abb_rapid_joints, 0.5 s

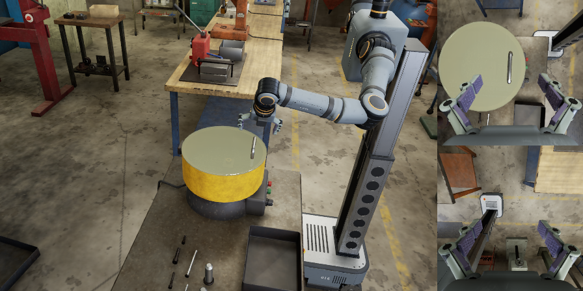R joints 5 146 109 146 -79 11, 401 -337 554, 0 0 -100, 0 -100 0, 106. L joints 16 70 83 97 -100 -88, 461 456 348, 9 -47 -88, -100 -7 -7, 106. Torso joints 931. Camera 437 1522 997, 12 -82 -56, -99 -17 3
T_ROB_R: MoveAbsJ [4.6,146.5,109.2,145.9,-78.6,10.6], vmax, fine, tool0;
T_ROB_R: g_MoveTo 105.9;
T_ROB_L: MoveAbsJ [16.0,70.3,83.1,97.3,-99.6,-87.7], vmax, fine, tool0;
T_ROB_L: g_MoveTo 106.0;
Set_torso [930.9];

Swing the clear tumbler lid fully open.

T_ROB_R: MoveAbsJ [4.7,146.3,109.3,145.7,-78.6,10.7], vmax, fine, tool0;
T_ROB_R: g_MoveTo 106.0;
T_ROB_L: MoveAbsJ [13.1,61.5,81.8,90.9,-96.2,-94.5], vmax, fine, tool0;
T_ROB_L: g_MoveTo 52.7;
